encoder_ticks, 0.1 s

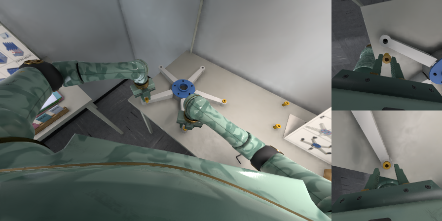R joints 32 18 -61 111 85 -136 120, 324 -56 69, 0 1 -100, -1 -100 -1, 42. L joints 69 40 -90 99 95 -91 -53, 441 189 85, 0 -1 -100, 62 -78 1, 23. Torso joints 380. Base. Camera 114 13 617, 45 9 -89, 19 -98 0
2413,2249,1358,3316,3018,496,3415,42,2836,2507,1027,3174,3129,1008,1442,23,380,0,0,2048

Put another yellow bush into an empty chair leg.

2413,2249,1357,3316,3018,496,3415,42,2831,2516,1024,3183,3122,1012,1451,0,380,0,0,2048
